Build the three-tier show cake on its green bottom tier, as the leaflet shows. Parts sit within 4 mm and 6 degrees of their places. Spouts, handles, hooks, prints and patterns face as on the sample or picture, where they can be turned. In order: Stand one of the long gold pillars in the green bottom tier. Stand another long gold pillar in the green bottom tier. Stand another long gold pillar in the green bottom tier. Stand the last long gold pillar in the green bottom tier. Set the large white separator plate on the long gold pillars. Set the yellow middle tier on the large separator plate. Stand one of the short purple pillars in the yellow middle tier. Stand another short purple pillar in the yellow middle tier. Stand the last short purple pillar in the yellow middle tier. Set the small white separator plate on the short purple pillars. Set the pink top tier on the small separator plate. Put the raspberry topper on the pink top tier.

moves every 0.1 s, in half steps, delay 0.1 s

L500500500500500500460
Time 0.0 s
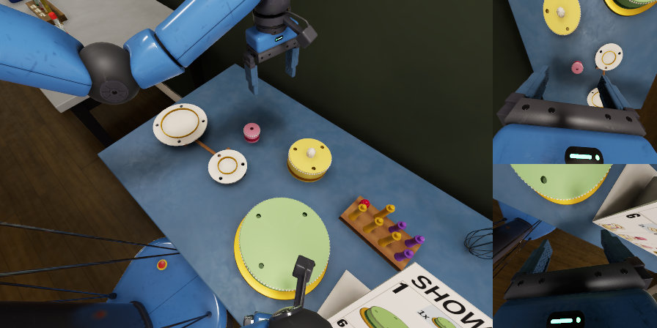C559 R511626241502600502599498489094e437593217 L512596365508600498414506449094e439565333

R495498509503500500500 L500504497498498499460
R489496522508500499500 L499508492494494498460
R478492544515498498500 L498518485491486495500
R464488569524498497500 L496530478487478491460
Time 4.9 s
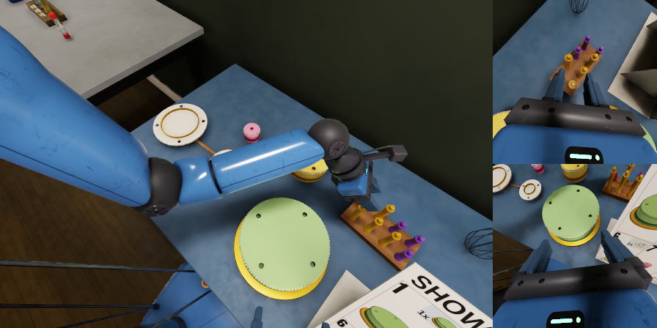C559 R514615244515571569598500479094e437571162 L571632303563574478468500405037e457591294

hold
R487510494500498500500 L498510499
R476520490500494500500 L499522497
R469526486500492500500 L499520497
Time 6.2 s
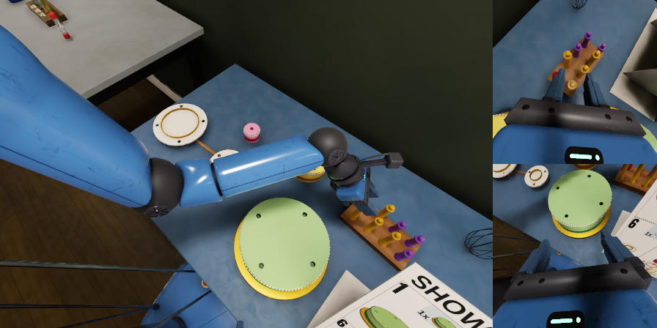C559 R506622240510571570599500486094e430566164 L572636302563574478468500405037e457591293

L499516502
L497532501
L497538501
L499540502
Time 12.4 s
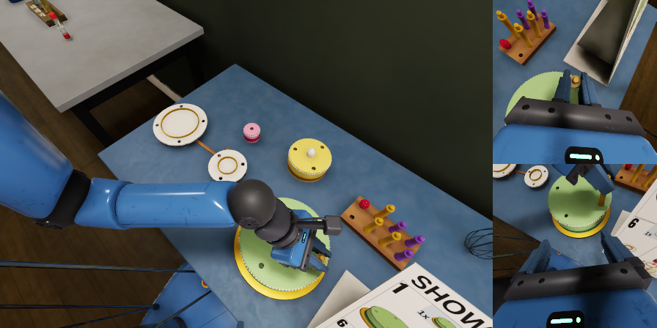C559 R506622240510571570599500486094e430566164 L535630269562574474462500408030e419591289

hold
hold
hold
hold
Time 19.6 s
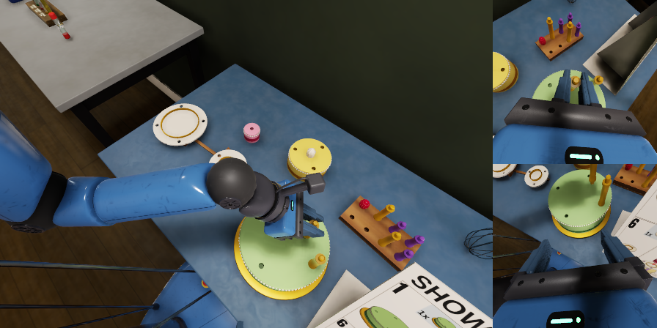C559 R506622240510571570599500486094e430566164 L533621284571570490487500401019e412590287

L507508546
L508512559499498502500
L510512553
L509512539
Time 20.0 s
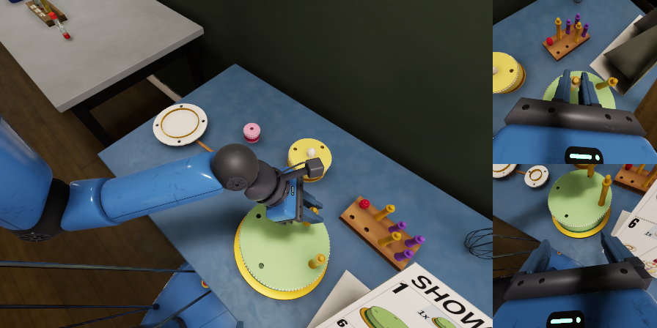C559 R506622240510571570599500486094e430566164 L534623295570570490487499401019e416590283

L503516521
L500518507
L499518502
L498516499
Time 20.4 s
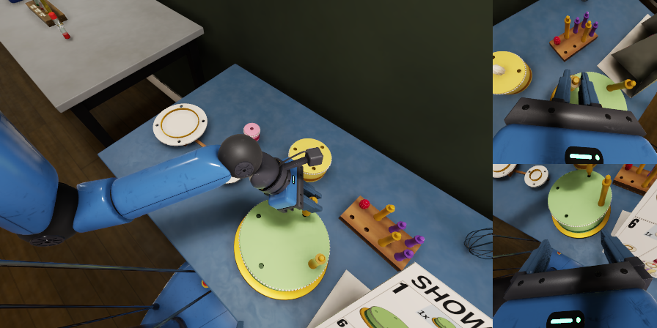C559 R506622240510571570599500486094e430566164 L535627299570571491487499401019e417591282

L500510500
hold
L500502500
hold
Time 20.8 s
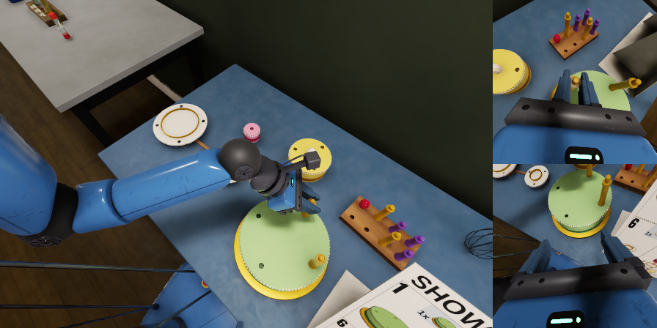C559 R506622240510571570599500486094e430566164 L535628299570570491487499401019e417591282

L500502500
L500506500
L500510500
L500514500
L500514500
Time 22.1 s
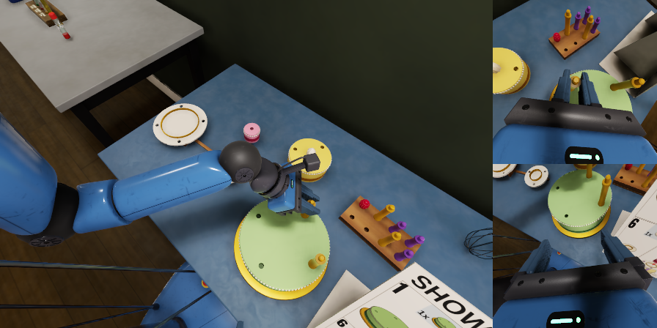C559 R506622240510571570599500486094e430566164 L535630299570571491488499401034e417591282

L500498500
hold
hold
hold
L502486501
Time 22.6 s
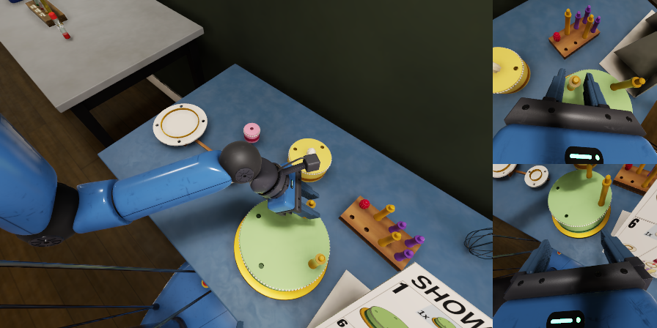C559 R506622240510571570599500486094e430566164 L535630299570571491488499401036e417591282

L504472500
L523468500
L546474502
L572490505501500503500
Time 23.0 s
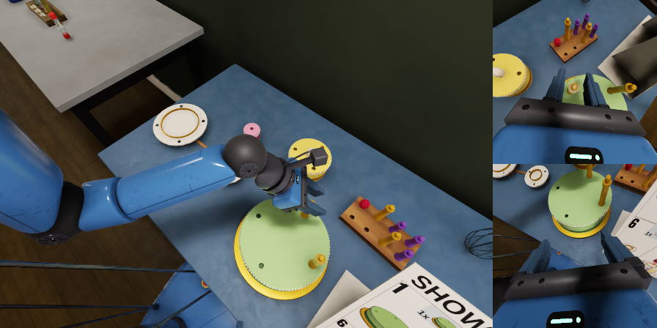C559 R506622240510571570599500486094e430566164 L540624299570571491488499401036e422592284

L590504506
L597514506501502503500
L597522506501500503500
L596526505501500503500
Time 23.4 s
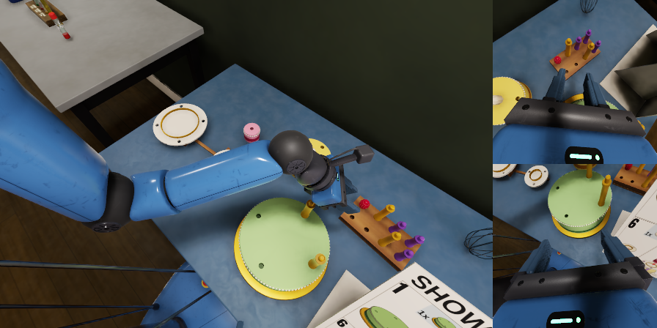C559 R506622240510571570599500486094e430566164 L561627300568572491487500401036e443593289

L594526504501500503500
L591528505501500503500
L586530506501500503500
L568526504
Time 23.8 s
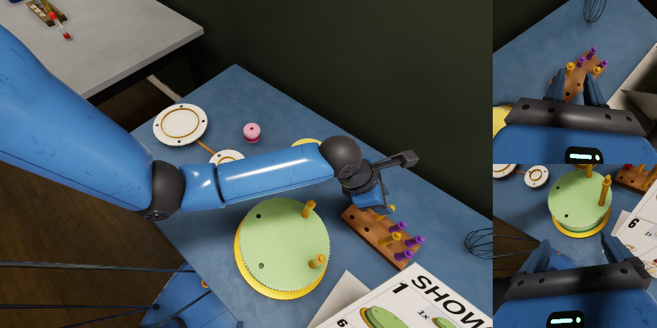C559 R506622240510571570599500486094e430566164 L581634301567574491487500401036e464589293

L547518503
L525510501
L512506500
L504502500
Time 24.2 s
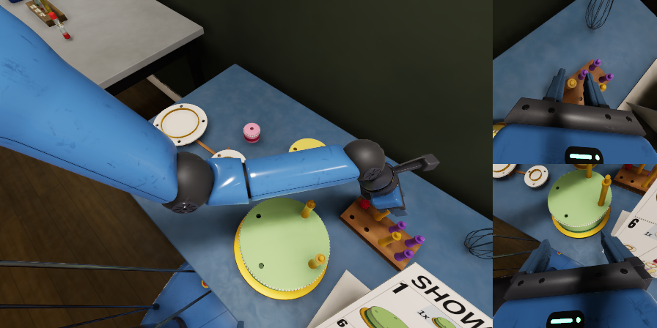C559 R506622240510571570599500486094e430566164 L589636302566574491487500401036e471586294

L502500501
hold
hold
hold
L500516500
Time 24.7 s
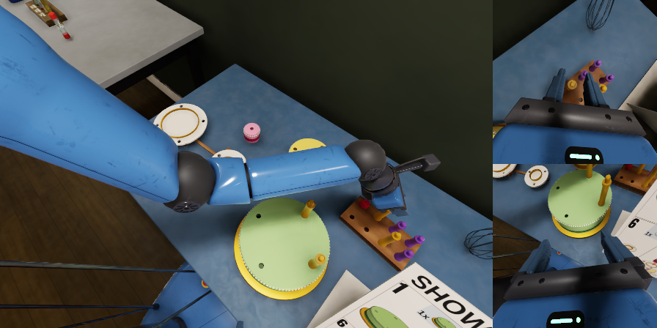C559 R506622240510571570599500486094e430566164 L589637302567574491487500401036e471586294

L499530502502500501500
L499538502
L500540500
L500530500
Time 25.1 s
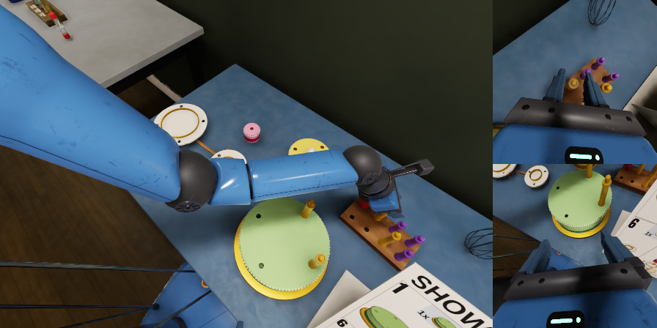C559 R506622240510571570599500486094e430566164 L589643302566575492487500401036e473585294

L500516500500500500464
L500508500
hold
hold
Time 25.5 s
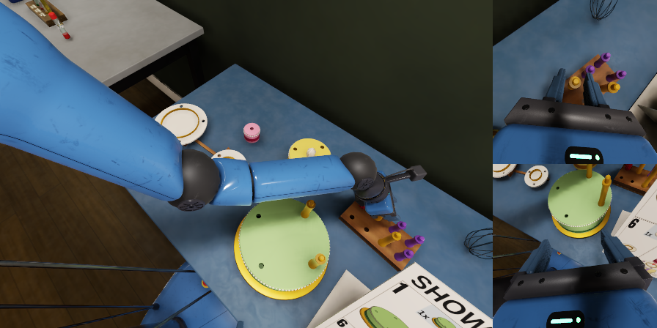C559 R506622240510571570599500486094e430566164 L589647302566574492487500401036e473585294

L500500500
hold
hold
hold
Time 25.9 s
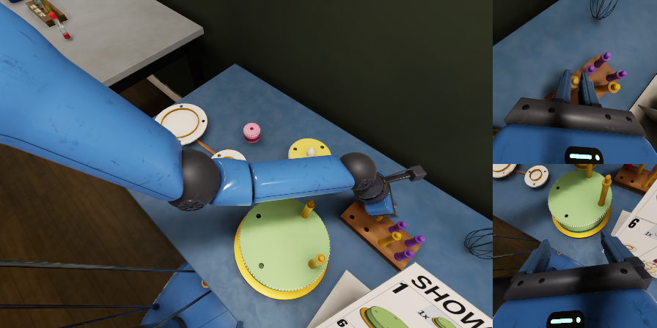C559 R506622240510571570599500486094e430566164 L589647302566574492487500401019e473585294

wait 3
L500502500
hold
hold
L500490500
L498476499
L490466496
L477462491500502500500
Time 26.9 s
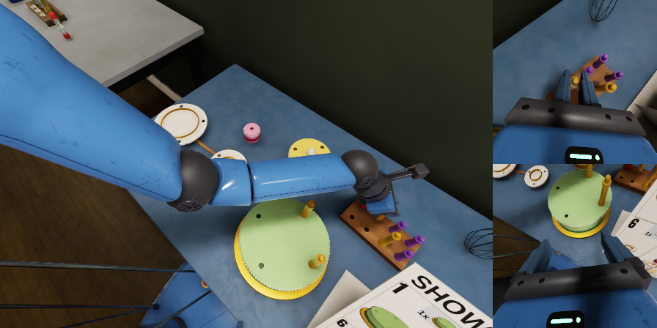C559 R506622240510571570599500486094e430566164 L588643302566575492487500401019e471586294

L454458479500506500500
L430458468500510500500
L417460463500510500500
L414462461500510500500
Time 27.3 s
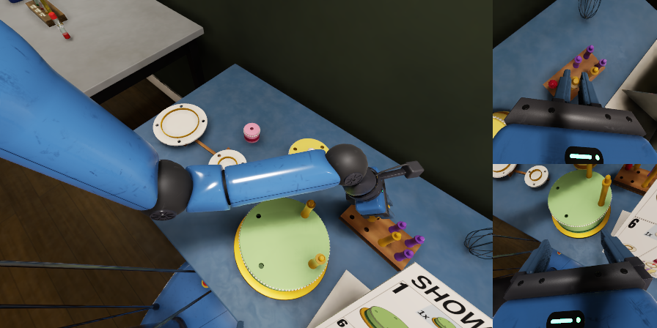C559 R506622240510571570599500486094e430566164 L574634296565575488482501402019e457591291

L412466460498512499500
L411468461497512501500
L409470460499512502500
L410472459500512500500
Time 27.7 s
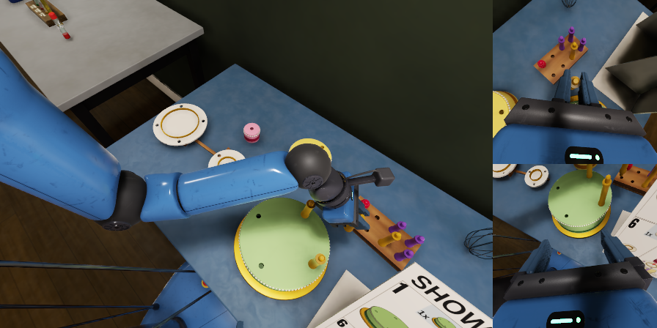C559 R506622240510571570599500486094e430566164 L555626287564575482473500404019e438593288

L409474458500512500500
L408474459500512500500
L408478459500512500500
L408480459500512500500
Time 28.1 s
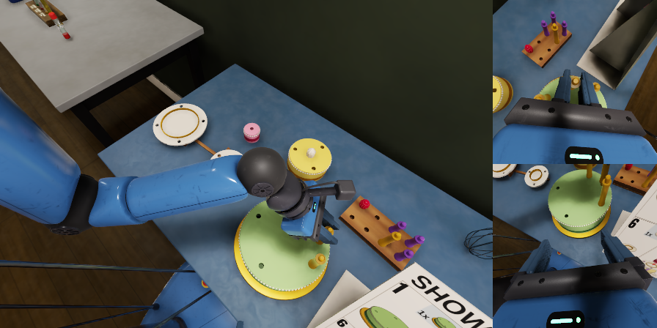C559 R506622240510571570599500486094e430566164 L534621278562575477465501406019e419591287

L408486459500512500500
L414492461498512499500
L432500470497510501500
L452508479499506502500
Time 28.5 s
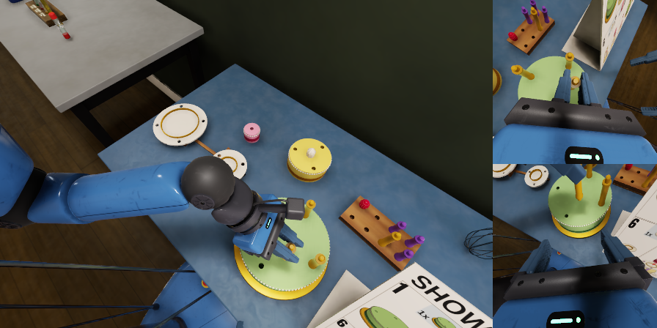C559 R506622240510571570599500486094e430566164 L516619270561574472458500409019e401586289

L474512489
L490510494500502500500
L498508499
L500504500
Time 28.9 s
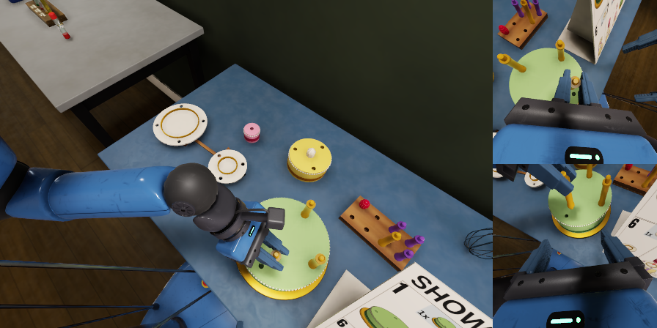C559 R506622240510571570599500486094e430566164 L512621269560575471456500410019e397584290

hold
hold
L500500500
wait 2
L489504498
L478508498
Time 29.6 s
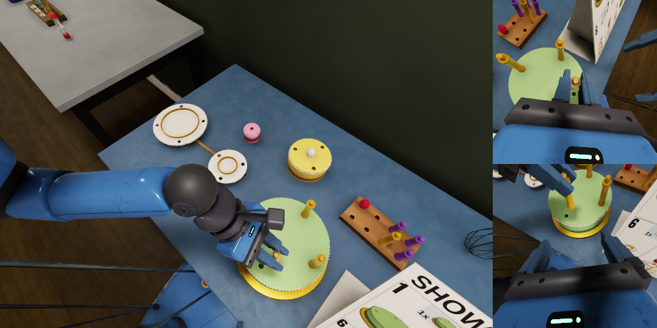C559 R506622240510571570599500486094e430566164 L512621269560575471456500410019e396584290

L473514498
L474518496
L482520498
L494520501
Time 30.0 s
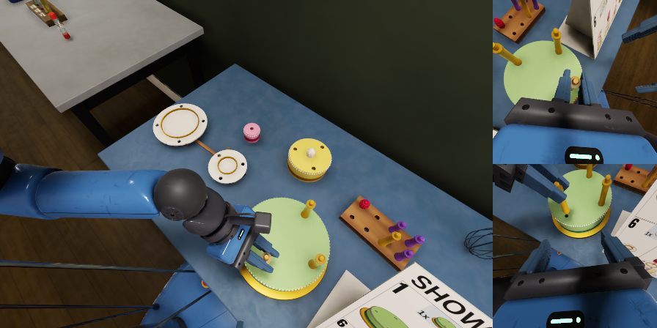C559 R506622240510571570599500486094e430566164 L506625268560575471456500410019e391581291

L500518500
L501516498
L500510500
hold
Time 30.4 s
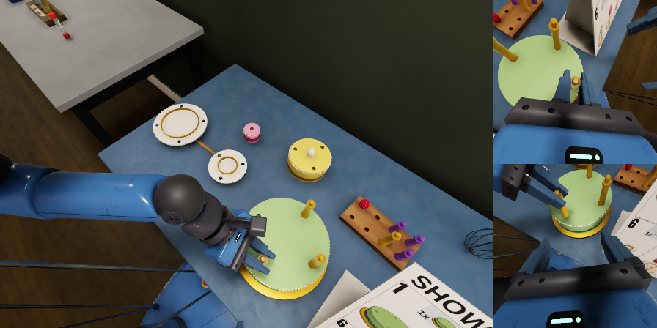C559 R506622240510571570599500486094e430566164 L506628268560575471456500410019e391581291

hold
L500506500500500500500
L500510500
L500514500
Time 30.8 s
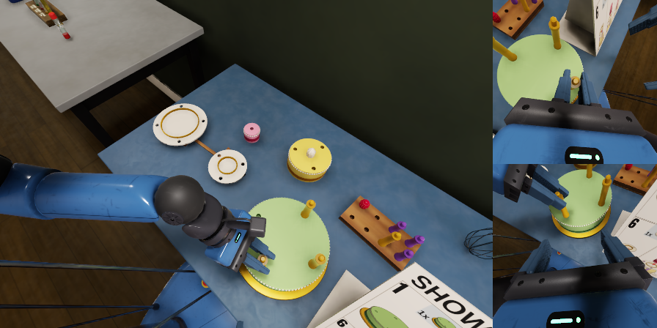C559 R506622240510571570599500486094e430566164 L506629268560574471456500410019e391581291

L498516499
hold
hold
L500512500
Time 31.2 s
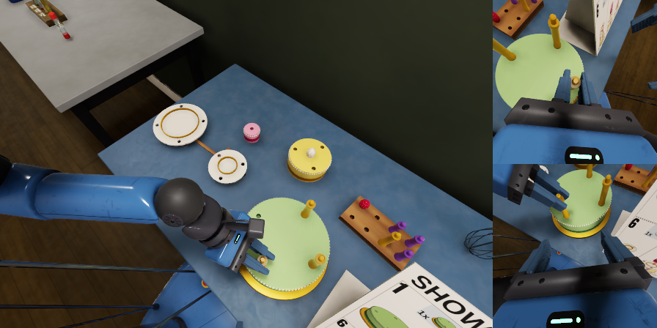C559 R506622240510571570599500486094e430566164 L506630268561574471456501410019e391581291

hold
L500512500501500503518
L500506500
L499502502
L502496501
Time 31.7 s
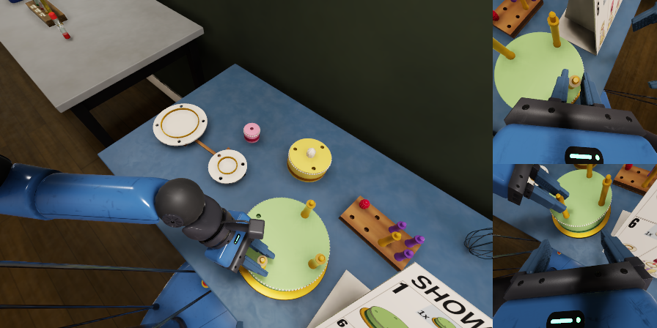C559 R506622240510571570599500486094e430566164 L506631268560575471456500410037e391581291

hold
hold
hold
hold
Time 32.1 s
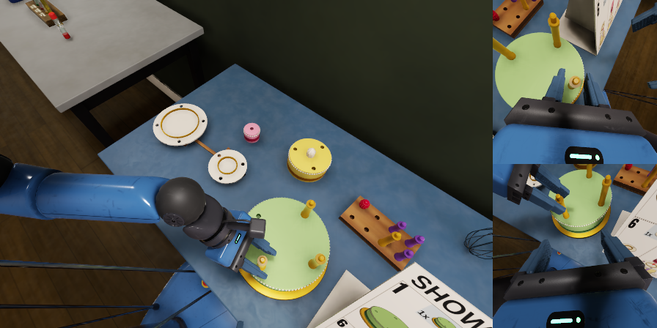C559 R506622240510571570599500486094e430566164 L506630268560575471456500410037e391581291

hold
L501484498
L506466501
L525450506500498500500
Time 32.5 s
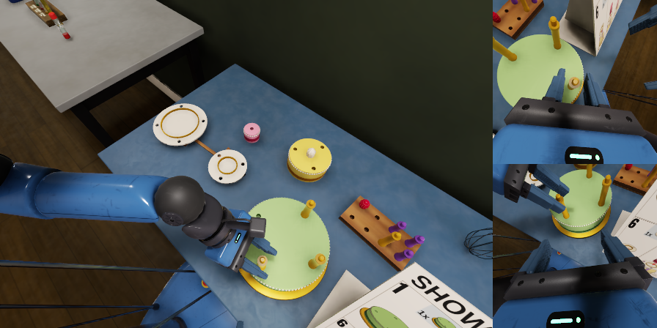C559 R506622240510571570599500486094e430566164 L507627268560575471456501410037e392581291

L549444509500496500500
L577454512500494500500
L599470519500494500500
L608486522500494500500
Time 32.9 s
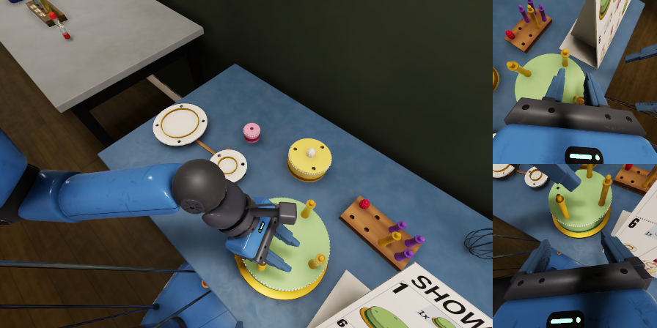C559 R506622240510571570599500486094e430566164 L522617271561574473460501409037e408588288

L608498522500492500500
L608506522500492500500
L607512521500492500500
L604518522500492500500
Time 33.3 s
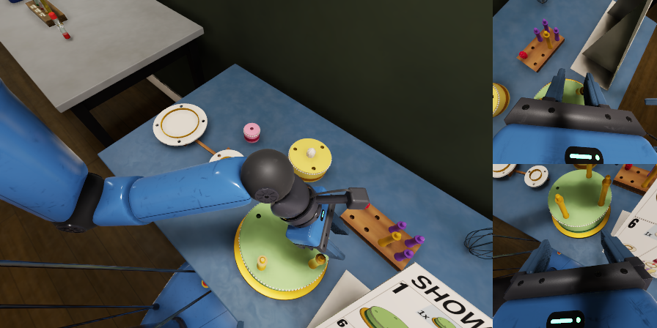C559 R506622240510571570599500486094e430566164 L547618276562575477465500406037e432593288

L602522521500492500500
L602528521500492500500
L602534521501492498500
L601540520501492498500
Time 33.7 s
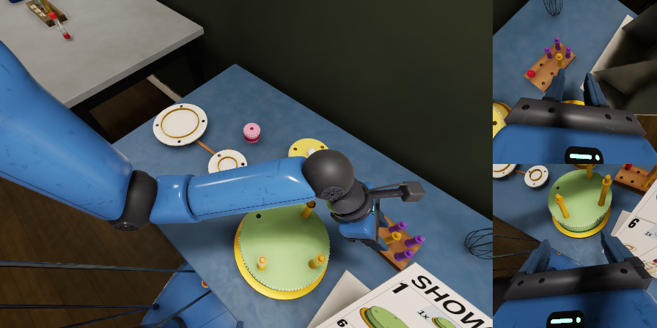C559 R506622240510571570599500486094e430566164 L570624281564575480470500405037e453592289

L592544519500494500500
L570546515498496499500
L549542509499496497500
L525532506
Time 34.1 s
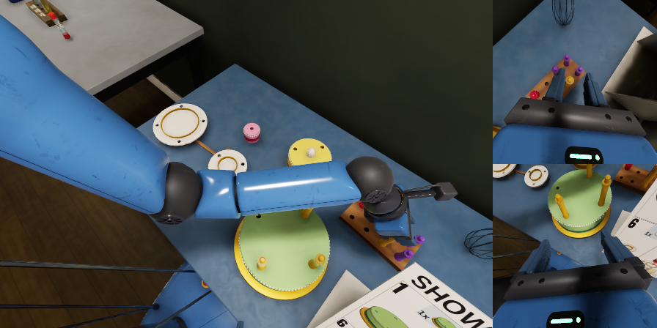C559 R506622240510571570599500486094e430566164 L586633284564574482474499403037e468587290

L508520503
L500510500
L499504497
hold
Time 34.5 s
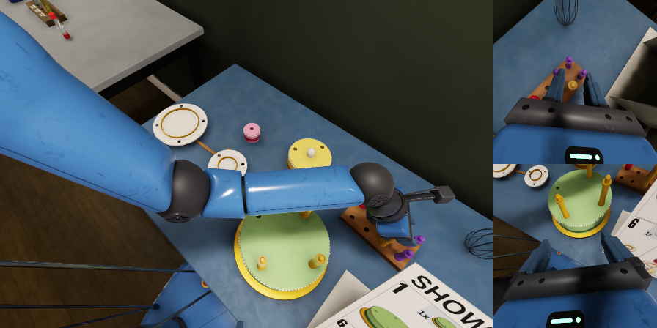C559 R506622240510571570599500486094e430566164 L587636284565574483474500403037e470587290

L500502500
hold
hold
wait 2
L497514501
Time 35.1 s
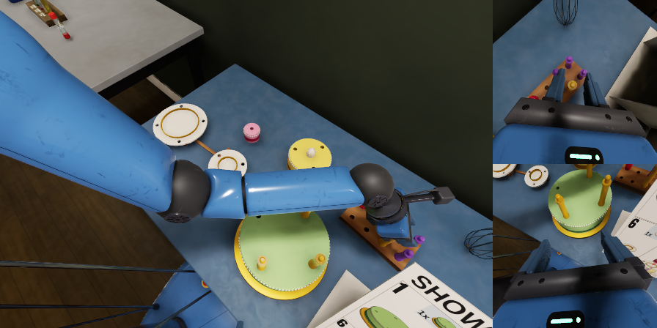C559 R506622240510571570599500486094e430566164 L587637284565574483474500403037e470587290

L497530501502498501500
L497538501
L499538502500500500500
L499530502
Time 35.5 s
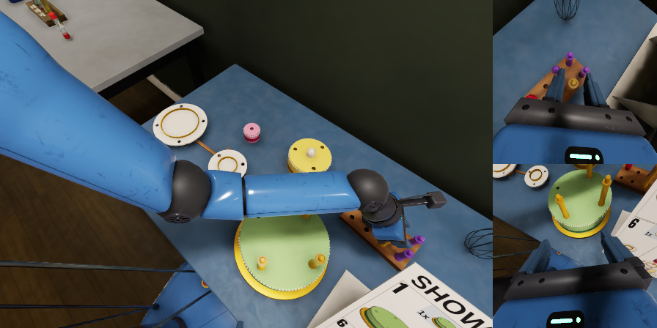C559 R506622240510571570599500486094e430566164 L587643284565574484475500403037e470587290

L500516500500500500463
L500508500
hold
hold
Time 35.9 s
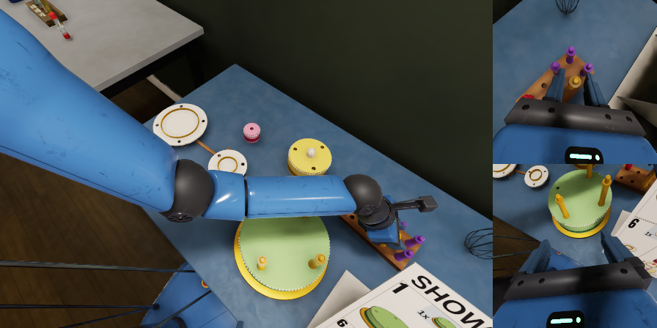C559 R506622240510571570599500486094e430566164 L587647285565574483475500403037e471586290

hold
hold
hold
hold
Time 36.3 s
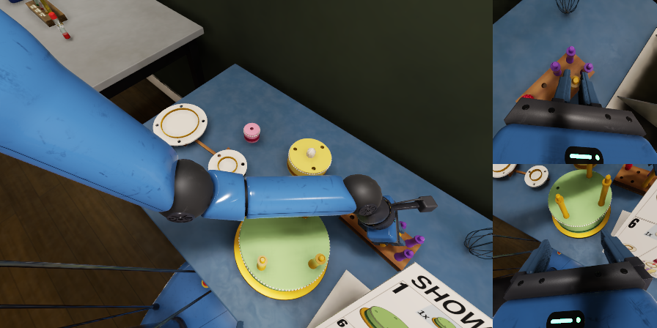C559 R506622240510571570599500486094e430566164 L587647285565574483475500403019e471586290

hold
L498488499
L498472499
L492460497500502500500
L480452495500504500500
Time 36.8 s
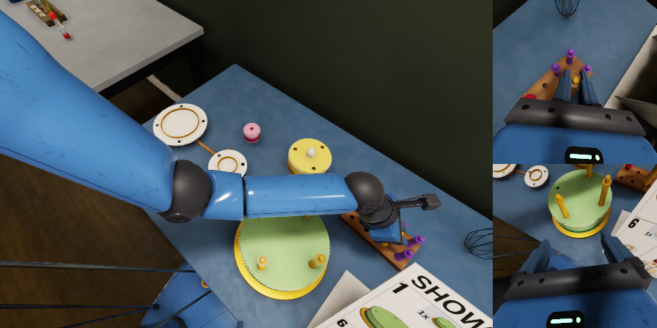C559 R506622240510571570599500486094e430566164 L586642284565574483474500403019e469587290

L454448488500506500500
L428448484500508500500
L413454484500510500500
L408458485500510500500
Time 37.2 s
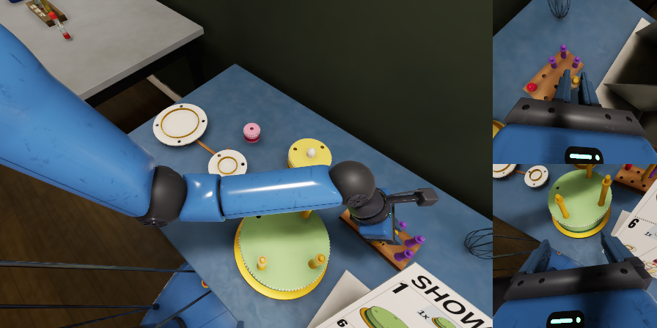C559 R506622240510571570599500486094e430566164 L572630281564574480469501405019e455591289

L405464490
L404468495499504502500
L404472504499500502500
L403474513500496500500
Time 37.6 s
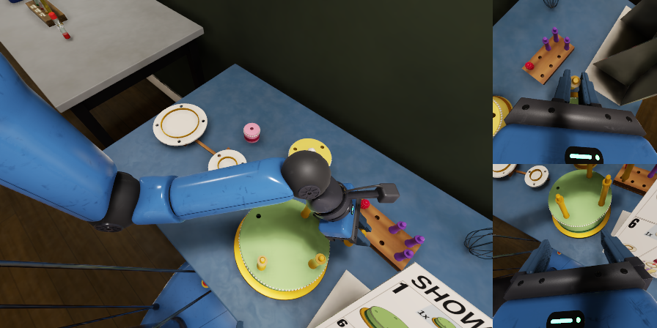C559 R506622240510571570599500486094e430566164 L551623281563575478467500406019e435593288

L405478524500490500500
L406480534500484500500
L408484542500480500500
L412488551500476500500
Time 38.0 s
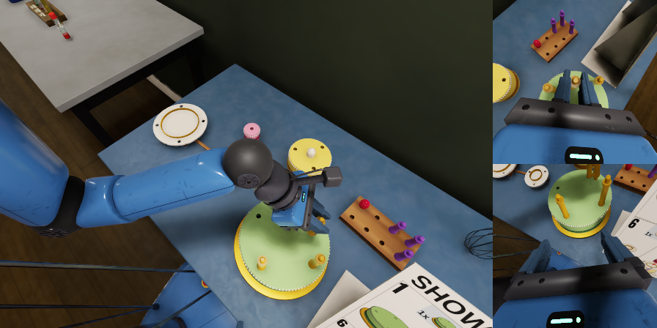C559 R506622240510571570599500486094e430566164 L530618287565575485477500403019e414590284

L416494556500472500500
L422498558500472500500
L440508548502478501500
L458514533502484501500
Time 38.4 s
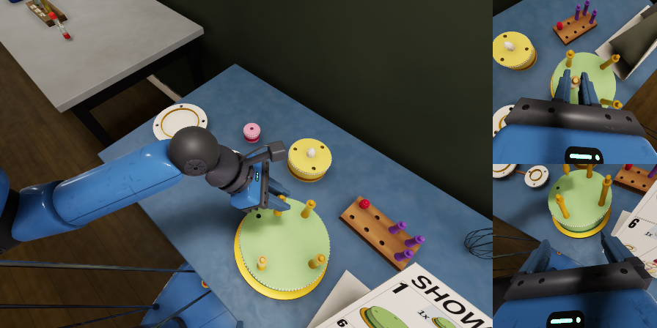C559 R506622240510571570599500486094e430566164 L513618299566575497496500400019e399584275

L478514520500490500500
L491512511500494500500
L498508503
L500506500
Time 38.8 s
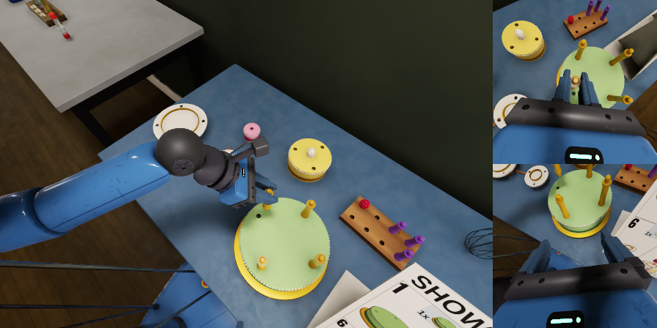C559 R506622240510571570599500486094e430566164 L510620302567575501501500400019e397582272

hold
hold
hold
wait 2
L490504494
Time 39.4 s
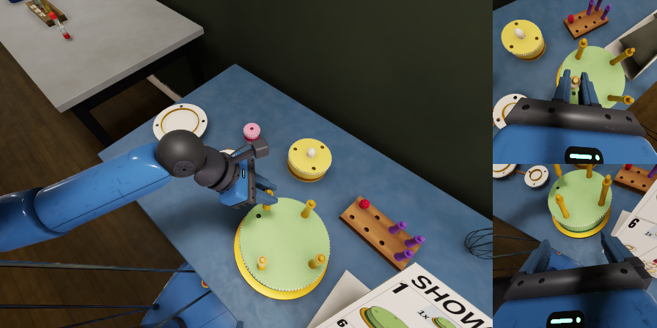C559 R506622240510571570599500486094e430566164 L510621302567575501501500400019e397582272

L481508488
L478514486
L478518486500502500500
L486520492
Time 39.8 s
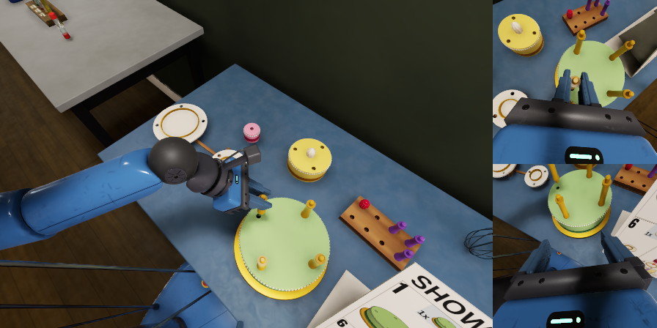C559 R506622240510571570599500486094e430566164 L506624299567575501500501400019e392579271

L495520497
L500520500
L502518501
hold
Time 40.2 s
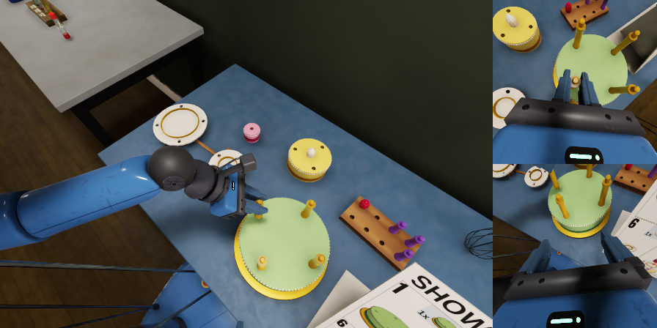C559 R506622240510571570599500486094e430566164 L505628299567575500500501400019e391579271

hold
L498502499
hold
hold
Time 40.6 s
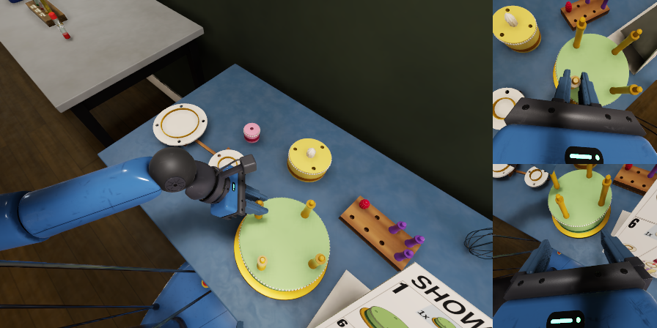C559 R506622240510571570599500486094e430566164 L505628299567574501500501400019e391579271

L501506498
L501510498
L501512498
L501514498
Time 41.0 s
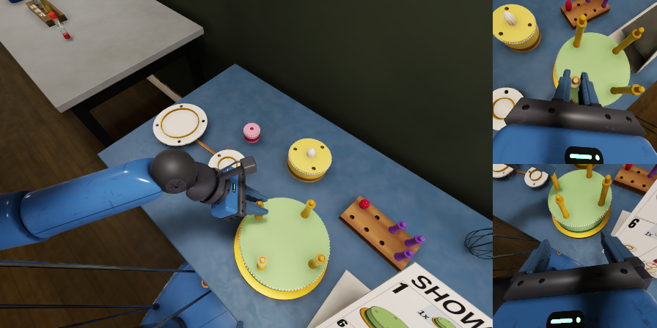C559 R506622240510571570599500486094e430566164 L505630299567575501500501400019e391579272

hold
L498510499
hold
hold
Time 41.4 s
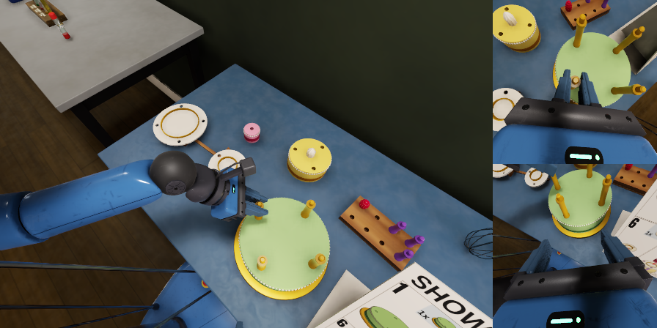C559 R506622240510571570599500486094e430566164 L505630298567574501500501400019e391579272

L500506500499500502518
L500500500
hold
hold
hold
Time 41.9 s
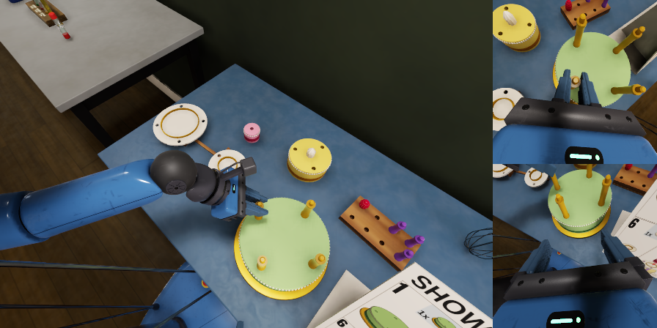C559 R506622240510571570599500486094e430566164 L505630298567575501500501400026e391579272

hold
L500498500
hold
hold
L500486500
